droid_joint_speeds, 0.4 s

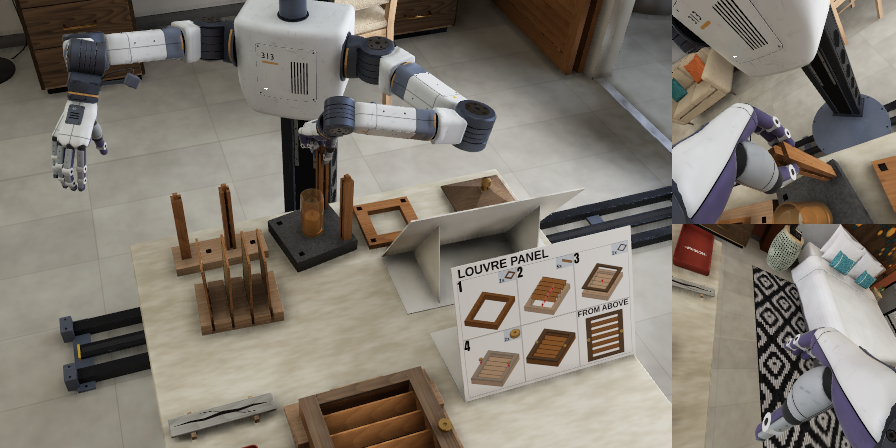R joints 106 42 -75 76 -105 86 -148, 668 -272 1132, 0 0 -100, 100 0 0, 96, tips 15 -12 123, 21 106 124, 4 106 125, -13 107 122, -28 104 102. L joints 87 53 -74 123 131 -87 -66, 323 140 970, -1 -1 -100, 76 65 -2, 18, tips 15 -30 124, 24 -63 126, 6 -62 126, -10 -42 56, -22 -42 51. Torso joints 601. Base. Camera 1735 462 2125, -71 -14 -69, -21 98 2

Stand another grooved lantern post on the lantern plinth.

[0.00, 0.00, 0.00, 0.00, 0.00, 0.00, 0.00, 0.00, 0.000, 0.000, 0.000, 0.000, 0.000, 0.000, 0.000, 0.000, 0.000, 0.000, 0.000, 0.000, 0.000, 0.000, 0.000, 0.00, 0.00, 0.00, 0.00, 0.00, 0.00, 0.00, 0.95, -0.008, 0.065, 0.023, 0.005, -0.034, 0.010, 0.002, -0.033, 0.013, 0.000, 0.000, 0.000, 0.000, 0.000, 0.000, 0.000, 0.000, 0.000, 0.000]
